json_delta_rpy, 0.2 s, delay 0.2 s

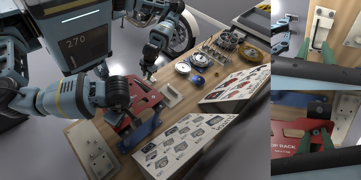R 521 -104 234, -2 0 -100, 34 -94 -1, 28. L 319 248 61, 1 -1 -100, 100 -1 1, 31. Base. Camera 717 -216 771, -42 39 -82, 63 77 5

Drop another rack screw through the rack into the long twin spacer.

{"right": {"position": {"x": 13.2, "y": -36.1, "z": 18.5}, "rotation": {"roll": 0.0, "pitch": -0.1, "yaw": -0.3}}}
